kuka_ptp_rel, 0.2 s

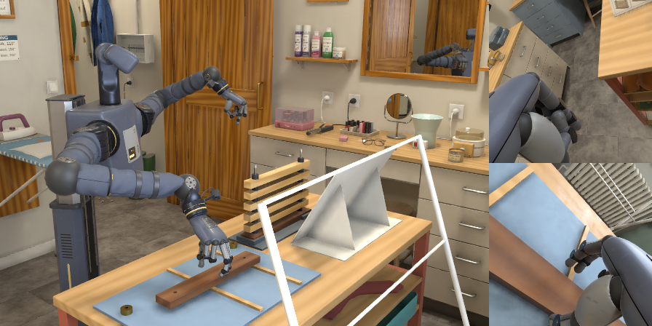R joints 92 80 -104 112 47 -72 71, 497 -469 57, -7 -13 -99, 85 -52 0, 64, tips 15 7 125, 23 87 126, 6 87 126, -10 40 66, -21 39 60. L joints 71 97 -43 118 91 -78 23, 422 430 274, 3 0 -100, -100 3 -3, 0, tips 21 -44 80, 17 -47 124, 6 -44 74, -10 -40 66, -22 -39 60. Torso joints 675. Base. Camera 760 -1720 687, -14 96 -26, 99 14 0

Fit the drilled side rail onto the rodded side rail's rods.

R: PTP_REL {A1 -1.80, A2 -1.18, A3 -0.75, A4 -0.62, A5 -2.08, A6 -0.18, A7 2.40}
R: GRIP(64.4)
L: PTP_REL {A1 -0.01, A2 -0.05, A3 0.01, A4 -0.03, A5 -0.03, A6 -0.03, A7 0.01}
